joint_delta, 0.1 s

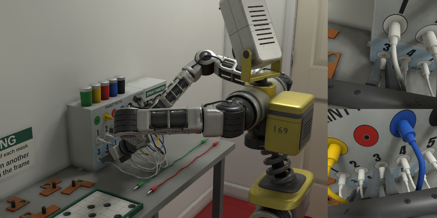R joints 105 -4 -126 83 47 -59 -64, 587 53 134, 82 4 -57, -1 -100 -7, 13. L joints 90 34 -121 100 18 -55 -75, 585 158 53, 81 0 -58, 0 -100 0, 13. Torso joints 381. Base. Camera -438 1338 756, 51 -80 -31, -84 -54 0

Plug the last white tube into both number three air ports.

R486494492446491517484487 L492480507446494514499487
